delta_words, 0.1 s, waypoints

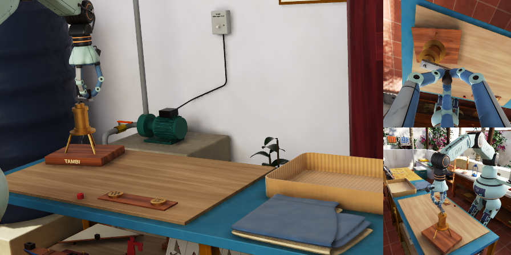R -353 325 1994, 0 100 -1, 66 -1 -75, 13, tips 0 -14 146, 12 7 146, -13 7 146. Base. Camera 1244, -2 23 97, 100 8 0

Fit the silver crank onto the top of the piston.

R right 7 away 12 ccw 15 close 1t500521488i473484479m528483478 B500500500
